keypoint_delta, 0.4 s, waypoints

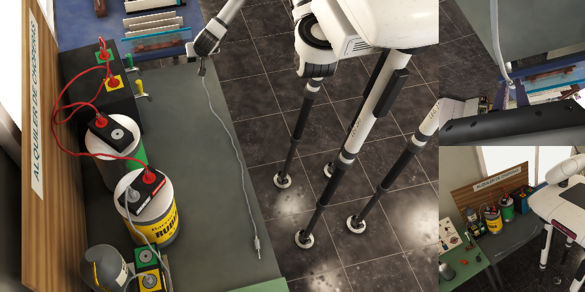R -68 1137 1102, -14 81 58, -98 -2 -21, 15. Base. Camera 1305, 0 85 52, 100 0 0

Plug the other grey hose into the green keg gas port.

R457366433511535427539535442
